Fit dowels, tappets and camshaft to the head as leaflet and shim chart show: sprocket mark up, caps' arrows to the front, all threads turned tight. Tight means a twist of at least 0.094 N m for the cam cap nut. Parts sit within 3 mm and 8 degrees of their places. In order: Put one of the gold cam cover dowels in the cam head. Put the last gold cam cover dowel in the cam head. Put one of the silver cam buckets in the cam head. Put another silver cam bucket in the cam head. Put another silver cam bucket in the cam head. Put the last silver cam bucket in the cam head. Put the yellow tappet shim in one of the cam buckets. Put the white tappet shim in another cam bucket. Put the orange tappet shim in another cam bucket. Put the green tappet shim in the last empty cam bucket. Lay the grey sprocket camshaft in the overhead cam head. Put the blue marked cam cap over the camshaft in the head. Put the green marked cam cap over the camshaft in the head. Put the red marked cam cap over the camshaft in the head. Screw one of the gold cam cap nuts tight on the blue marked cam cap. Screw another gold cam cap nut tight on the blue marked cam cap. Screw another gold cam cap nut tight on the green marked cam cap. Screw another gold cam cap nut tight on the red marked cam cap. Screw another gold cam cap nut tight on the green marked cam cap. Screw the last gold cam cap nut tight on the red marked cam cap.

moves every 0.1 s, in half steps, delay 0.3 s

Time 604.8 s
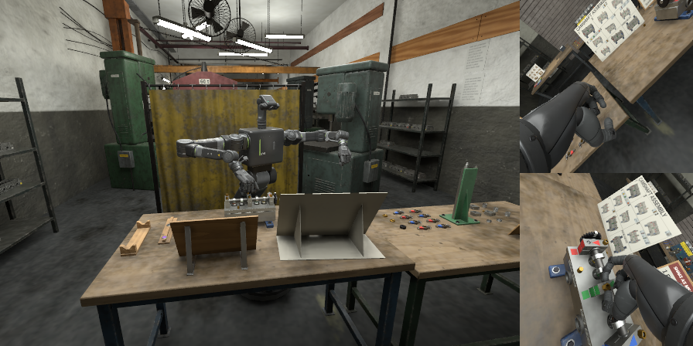C516 R488620556500600500579500439004t508533606i528558608m507545569r490542561l478540555e397564602 L640604643499600494513507599012t517472607i518434608m506457574r490460566l478461560e632565745

hold
Rt507507497i496494496
Rt507507497
Rt507507496i495494496
Rt507507496i496494496
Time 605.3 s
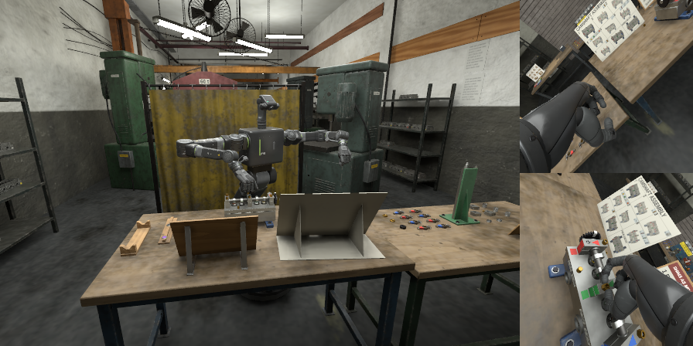C516 R488619556500600500579500439000t510535607i526554608m507545569r490542561l478540555e397563602 L640604643499600494513506599012t517472607i518434608m506457574r490460566l478461560e632565745

Rt507508496i497494496
hold
Rt505509496
Rt502500499i498501499
Rt502499499i498504500
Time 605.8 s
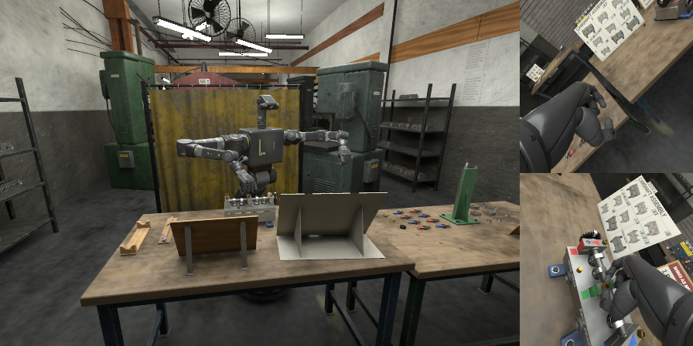C516 R488620556500600500579500439003t516533607i521556609m507545569r490542561l478540555e397563602 L640604643499600494513506599012t517472607i518434608m506457574r490460566l478461560e632565745

Rt501498499i498505500
Rt499499499i502504500
Rt494500499i506501499
Rt490502500i509498500
Rt490502500i508496500
